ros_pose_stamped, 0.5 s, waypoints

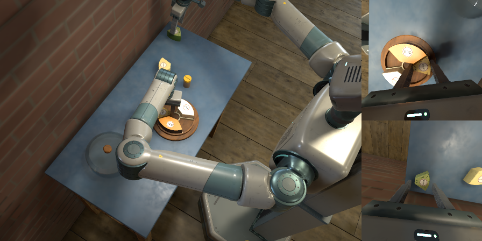R 813 -312 74, 12 1 -99, -14 99 0, 72. L 584 98 45, 0 0 -100, 88 48 0, 56. Camera 233 623 1255, 20 -40 -89, -82 -57 7
right_pose: {position: {x: 0.8127, y: -0.3123, z: 0.0737}, orientation: {x: -0.071, y: 0.996, z: 0.003, w: 0.060}}
right_gripper: {position: 0.0717}
left_pose: {position: {x: 0.5840, y: 0.0984, z: 0.0448}, orientation: {x: -0.509, y: -0.861, z: 0.001, w: 0.000}}
left_gripper: {position: 0.0555}

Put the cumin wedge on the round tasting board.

right_pose: {position: {x: 0.8126, y: -0.3120, z: 0.0736}, orientation: {x: -0.071, y: 0.996, z: 0.002, w: 0.060}}
left_pose: {position: {x: 0.5842, y: 0.0982, z: 0.0441}, orientation: {x: -0.509, y: -0.861, z: 0.001, w: -0.002}}
left_gripper: {position: 0.0705}
